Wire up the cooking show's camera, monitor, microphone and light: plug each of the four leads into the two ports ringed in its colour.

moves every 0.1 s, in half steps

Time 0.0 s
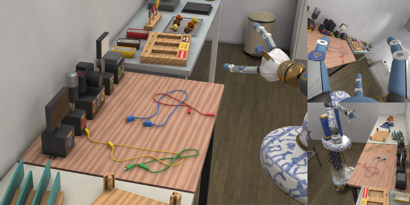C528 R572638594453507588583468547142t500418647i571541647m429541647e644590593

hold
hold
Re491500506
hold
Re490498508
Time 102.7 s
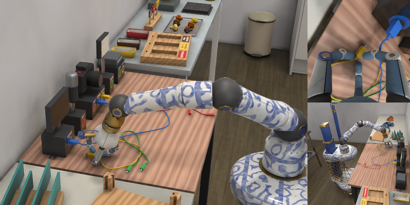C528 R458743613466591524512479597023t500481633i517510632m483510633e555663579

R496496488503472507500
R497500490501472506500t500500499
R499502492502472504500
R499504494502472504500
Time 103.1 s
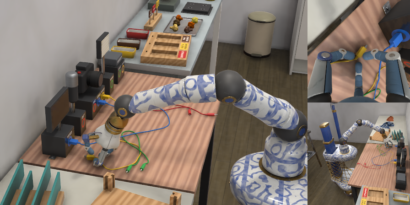C528 R457743611458589518492477597023t500480633i517510632m483510633e557658582

R499504494500470503500
R498504499500470503500t500501500
R498504499499472502500i500500501
R501504498500482500500
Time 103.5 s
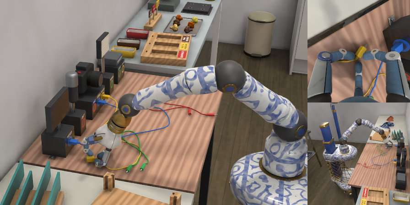C528 R457744610454588509473477593022t500481632i517510633m484509632e558653589

hold
Ri500499500
Rt500499501
R500502500498502499500
R500502500499514492500
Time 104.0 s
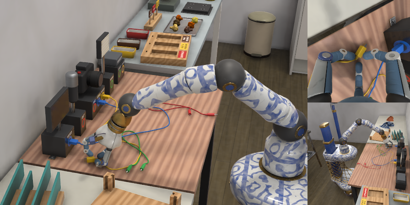C528 R457744610455589508472477593022t500482632i517510633m484510632e558653590

R501500498496522485500t500498501i499499500
R501496491499508492500
R501492488500488500500
R501492488501476506500t500501500
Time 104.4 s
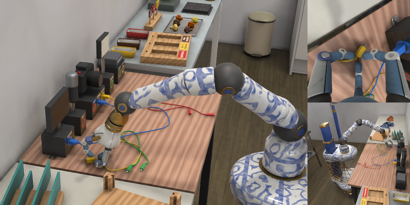C528 R457743608459591508472479594022t500480633i516509633m483510633e557655588

R501496488501472506500t500501500
R501500491501472506500
R501502491499472504500i500501500
R502504494499472504500
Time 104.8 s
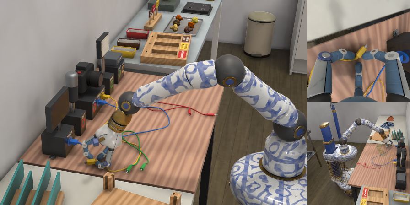C528 R458743606455589499454477586022t500481633i516510633m483510633e558651594

R501504496500472503500
R501504498499470502500
R500504500499472502500i501499499
R500504500499482502500
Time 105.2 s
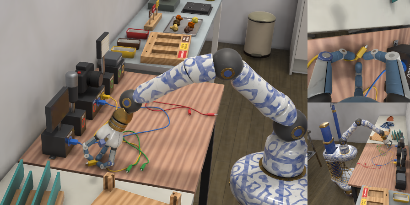C528 R458744605454588490438476574022t500481633i516510633m483509633e557649602

hold
Rt500499500
hold
hold
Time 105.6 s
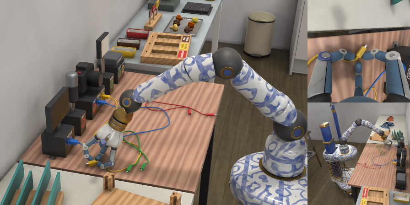C528 R458744605454588489437476574022t500481632i517509632m484510632e557649603

R501502498500492500500
R502502497500484500500
R502502497498482499500e495502511
R502500497498484499500
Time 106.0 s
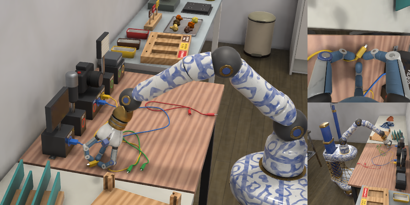C528 R458744605456588484429477566022t500481632i517509632m484510632e557649605

R502500497500490500500t500499501
hold
hold
hold
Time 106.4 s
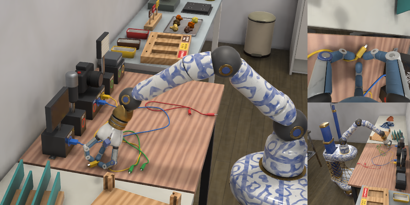C528 R458744604456588483427476564022t500481632i517509632m484510633e557649606

hold
R500484500
R502466501501496498500
R506462502501484498500
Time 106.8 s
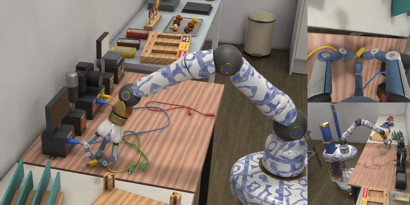C528 R459739604457589482425476562023t500480633i517509632m483510633e558648606

R508472503501474496500
R508480506502468494500t500501500
R511484505503466495500
R511486505502466497500
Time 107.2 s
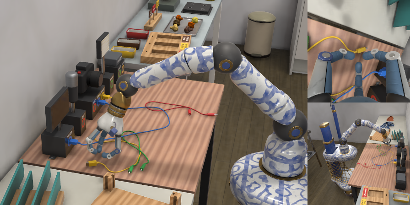C528 R461735605465590474412478542022t500481633i517509632m483510633e558647610

R514486505503468495500
R514486505503468495500
R514484505502470497500
R512490504502482497500
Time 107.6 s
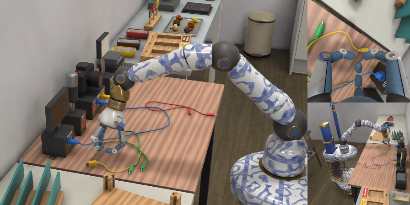C528 R464732606474592470404480521022t500481633i517509632m483510633e557648614

hold
R500500500500498500500
hold
hold
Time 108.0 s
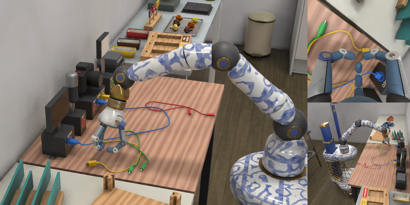C528 R464732606475592470404480520022t500481633i517509632m483510633e557648614

hold
R495504497499516502500
R491510496496530502500
R489510495496536502500
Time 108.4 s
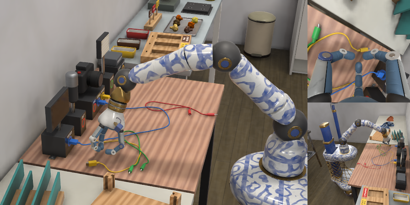C528 R463734605470591472408480533022t500481633i517509632m483510633e557648613

R491508496498536503500
R493506495499536504500
R493506495498534503500
R493506495498534503500
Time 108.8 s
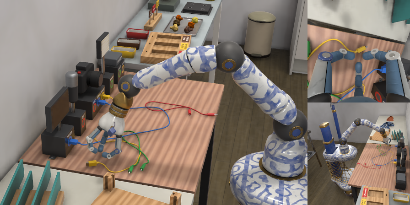C528 R461735605462590480420479557022t500481633i517509632m483510633e559646608

R492508497499534504500
R492508497499536504500
R493510495499534504500
R493516495500528503500
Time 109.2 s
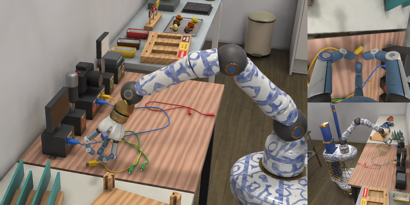C528 R459737604455589490438477575022t500481633i517509632m483510633e560646602

R492522497500522503500
R494524498
R498520499
R502510501500500500500
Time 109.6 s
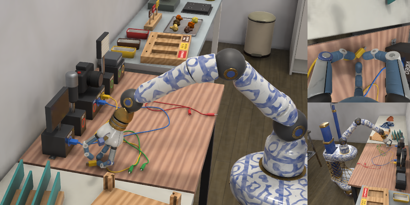C528 R458742604454588493443476579022t500481633i517509632m483510633e559648599

hold
R500500500
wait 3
R501500496500502500500
R500504493
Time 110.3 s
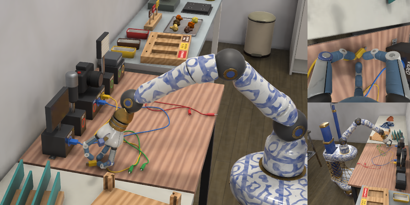C528 R458742604454588493444477579022t500481633i517509632m483510633e559648599

R501506496
R501506498500496500500
R501502496500492500500i500500501
R502500494500490500500
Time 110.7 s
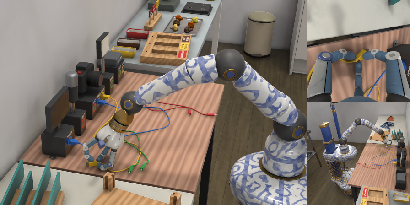C528 R458743603454588492442476578022t500481633i517509632m483510633e559648599

R502500494500492500500
hold
hold
hold
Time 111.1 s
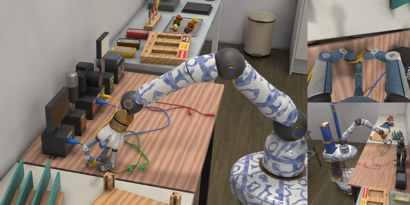C528 R459743602454588491439476576022t500481633i517510633m483510633e559648600

R500498500495504494500
R500494503489508488500
R500492503488512486500i499500500
R500492503488512486500
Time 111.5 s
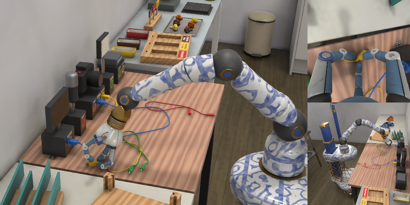C528 R459742602461591487443487581022t500481633i516510633m483510633e557649601

R499494504486512485500
R498498506484512481500
R498498506482514480500
R498498506481514482500
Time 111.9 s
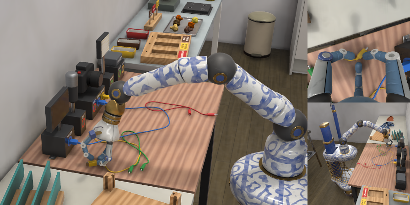C528 R459741603472594479451505587022t500481633i516510633m483510633e553653603

R499498504488508489500
hold
hold
R500500500500500500500
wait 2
R500500500
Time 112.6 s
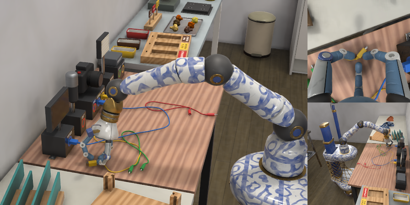C528 R459741603474594476453509588022t500481633i516510633m483510633e551655605

R500502500
R501502498499494502500
R502502497500488503500
R502502494502486504500i501500500
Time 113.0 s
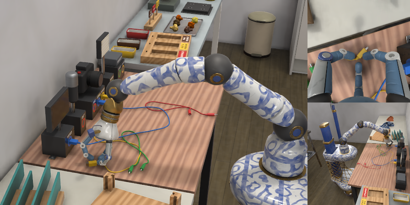C528 R459742603474593475448508585022t500481633i516510633m483510633e551655606

R502502494502484504500
R502502497
hold
hold
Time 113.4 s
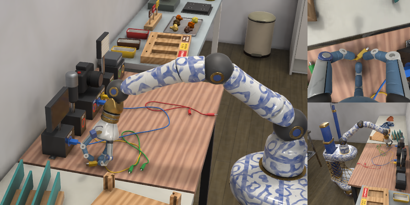C528 R459742602474593474443507582022t500481633i517509632m483510633e551655606

R502502497503498502500
R502502494508496503500
R502502494513494506500i500500501
R502504494515492510500
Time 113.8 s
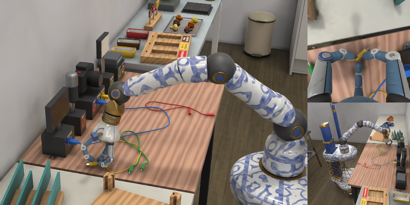C528 R460742601471593479440499580022t500481633i517509632m483510633e553654604

R503504492518490513500
R502506490520488514500
R503508492517486517500i500501502
R502508494512486518500
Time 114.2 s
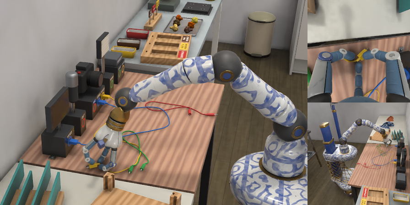C528 R460743600462592488434482573022t500481633i517509633m483510633e557650600

R502508494505488513500
R501508496500488510500i499500500
R500506500498492506500
hold
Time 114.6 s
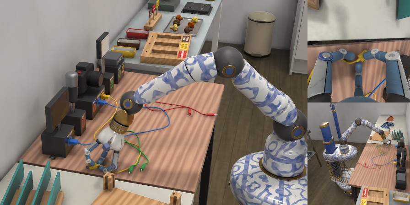C528 R460744599457589485430477568022t500482633i517510634m483509633e558648602

Rt500499500
hold
R498502499500500500500i499499499
R496500499496500509500
R494498501495500518500t500502500m502499500
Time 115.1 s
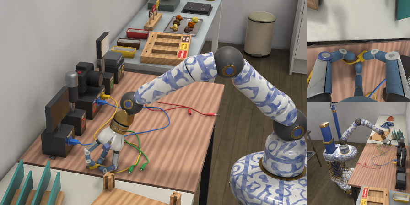C528 R459744599455588485431476568022t500481632i516510633m484509632e558648603

R496498502495500514500t500505500m504498500
R499500502
Rt500504500m504497500
R500500500t500504500m504497500
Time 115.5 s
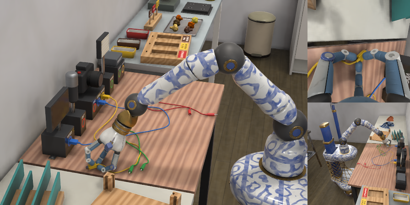C528 R459744599449584483432473568016t500486632i516509633m487507633e559646607

Rt500504500m504497500
R500500500t500501499i496498498m503498497
Rt500506495i489494494m510494492
Rt500511492i484491489m516491487
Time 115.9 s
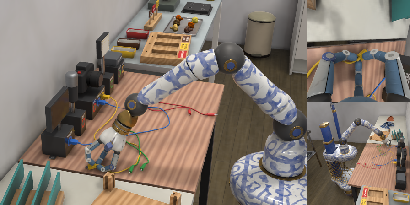C528 R459744599449584483432473569013t500488633i515509632m488506634e559646607

Rt500511493
Rt500510493i486492491m517491486
Rt500510493i488493494m517490485
R500502500t500506497i495497501m511493491
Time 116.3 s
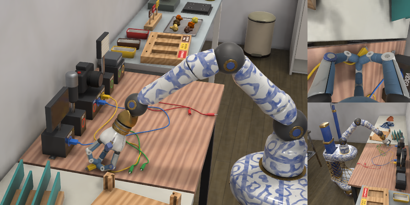C528 R459744599449584483432473569001t500491630i507504625m492505632e559646607

Ri496498501
R500502500
Rt500505497i498499502m509494493
R500502500t500503499i501500504m505496496
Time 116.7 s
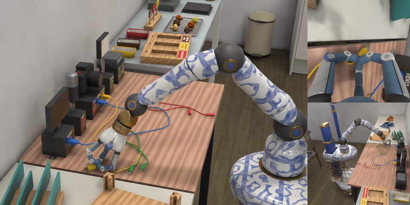C528 R459744599449584483432473569002t500491632i506504626m492506633e559646607

R500502500500500503500
R500500500499500504500
R500500500497500508500
R500498500496500509500t500504497i500500502
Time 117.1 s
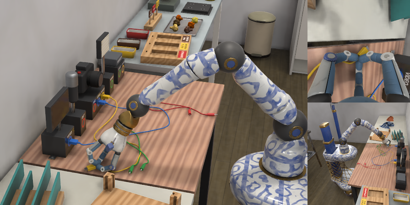C528 R459744599446582482433472569003t500490633i507504628m492506634e560646609

hold
R500496500m506496495
hold
R500496500e501500491
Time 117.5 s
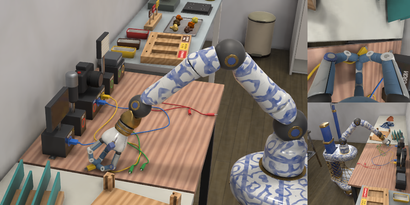C528 R459743599444581481434471569003t500490633i507504629m492506634e560645610

hold
hold
hold
hold
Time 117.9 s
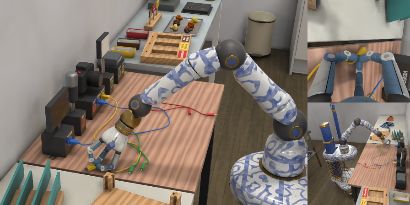C528 R459743599444581481434471569003t500490633i507504629m492506633e561645609

hold
R500498500
hold
R500498500
R500498500
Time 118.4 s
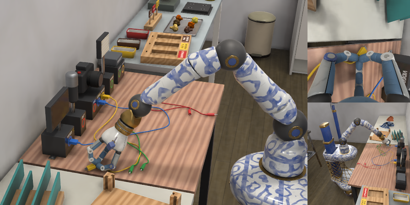C528 R459743599444581481434471569003t500491633i508504629m492506633e561645609

hold
hold
Rt500505497i498499500m506495495
hold
R500502500501500498500i499499500
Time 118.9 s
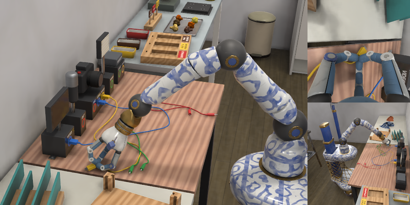C528 R459742599444581481434471569002t500491633i507504630m492506633e561645609

R500506500502500494500t500504497m506495496
R500508500503500492500
R500508500502500494500
R500504500502500497500
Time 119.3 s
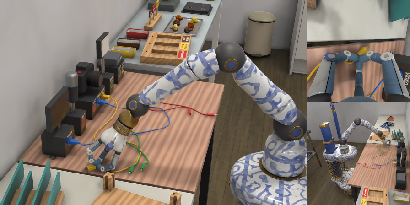C528 R459744599448583482433473569002t500491633i507504629m492506634e560646607

R499502502501500498500
hold
R500500500
Ri499500501
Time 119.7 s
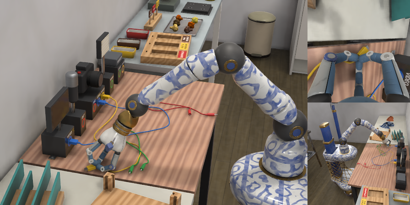C528 R459744599448584483433473569002t500491633i507504629m492506634e559646606

hold
hold
hold
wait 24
R500498500
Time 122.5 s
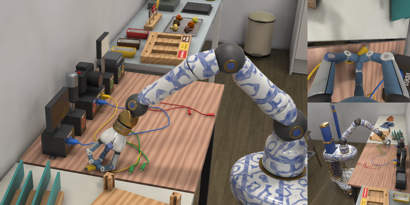C528 R459744599448584483432473569002t500491633i507504629m492506634e560646606

hold
hold
hold
hold
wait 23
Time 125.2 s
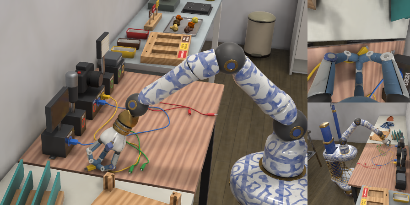C528 R459744599448584483432473569002t500491633i507504629m492506634e560646606

R498500499501500498500m505496496
R497502498t500501499i501501502m502498497
R497502498500500497500t500498499i503502503m498500498
R496502499t500497499i504502503m497501498
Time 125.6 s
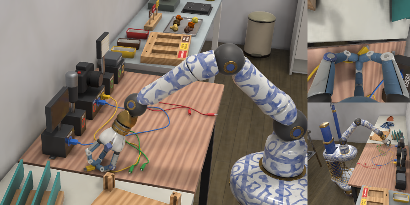C528 R459744599450585483432474568004t500490632i508505631m492505632e559647605

Rt500497500i504502503m496501499
Ri503502502m498501500
Rt500503501i499500502m502498501
Rt500505500i497498501m504498501
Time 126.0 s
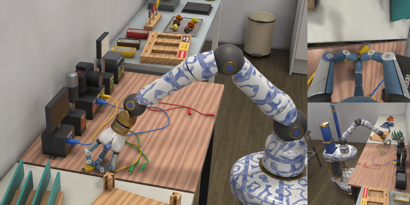C528 R458744599450585483432474568007t500489633i510506633m490506633e559647605

Rt500505500i496498500m504498500
Rt500505500i495497500m505497500
Rt500504500m504497500
Rt500502498i498498498m503498498
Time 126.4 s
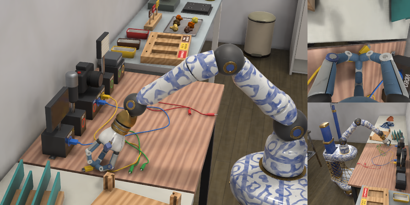C528 R458744599450585483432474568000t500492634i507504634m493504634e559647605

Rt500507494i492495493m508495492
Rt500511490i487492487m513492486
Rt500512490i485492487m515491485
Rt500508494i490494492m510494491
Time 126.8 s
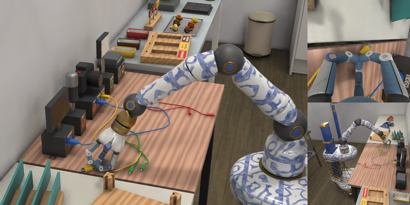C528 R458744599450585483432474568000t500494632i506504631m495504631e559647605

Rt500505497i494496496m506496495
Rm506496496
hold
Ri493496495m507495494
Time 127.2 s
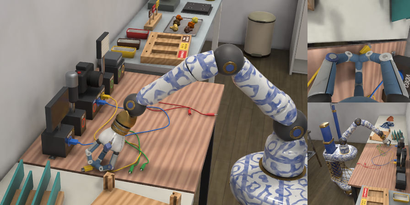C528 R458744599450585483432474568000t500494632i506504631m494504632e559647605

R500498500t500506496m508495494
Rt500507495i492495494m509495493
Ri491495493m509494493
Rt500508495i490494493m510494492
Rt500504497i495497497m505496496
Rt500501499i499499499m502499499
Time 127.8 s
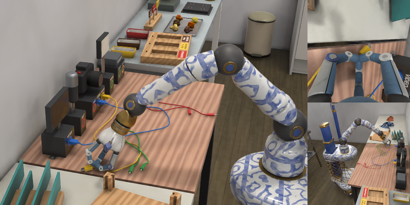C528 R458744599450585483432474568000t500494632i506504631m494504632e559647605

hold
Ri498500499
R500498500
hold
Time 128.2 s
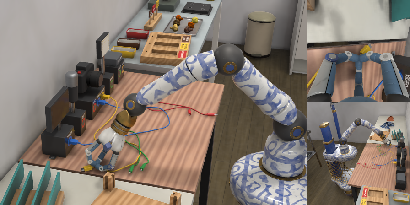C528 R458744599450585483432474568000t500493633i507504632m494504632e559647605

Ri498499499
hold
hold
R502496501t500501499i499500499m501500499
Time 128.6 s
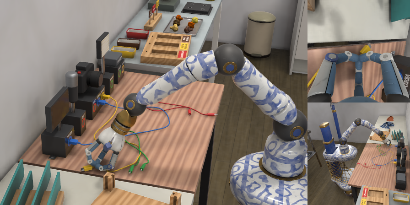C528 R458744599450585483432474568000t500493633i507504632m494504632e559647605

R503492500500498500500t500495500i503502500m496502500
R498492499501498498500t500489500i508505500m491505500
R493496500502498497500t500489500i509506501m490506500
R490500498502500497500i507504501
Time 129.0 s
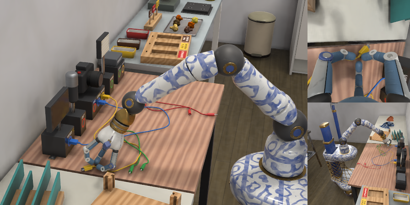C528 R458742598451586483431474567019t500482633i514509632m485509632e559647604

R488502496501500496500
R489504495502498494500i501500500m499500500
R491506496503496492500
R493506495502494494500
